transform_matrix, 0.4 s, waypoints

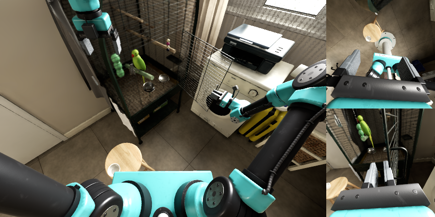R 606 -342 888, 66 75 0, 75 -66 0, 17. L 485 213 1257, 0 0 -100, 0 -100 0, 94. Camera 42 -1 1492, 59 0 -81, -1 -100 0
right matrix: 0.004 0.752 0.659 0.606 -0.001 -0.659 0.752 -0.342 1.000 -0.003 -0.002 0.888; gripper: 0.017
left matrix: 1.000 0.003 0.002 0.485 0.003 -1.000 -0.001 0.213 0.002 0.001 -1.000 1.257; gripper: 0.094

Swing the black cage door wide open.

right matrix: 0.005 0.699 0.715 0.676 0.005 -0.715 0.699 -0.408 1.000 0.000 -0.007 0.888; gripper: 0.020
left matrix: 1.000 0.003 0.000 0.485 0.003 -1.000 -0.001 0.214 0.000 0.001 -1.000 1.257
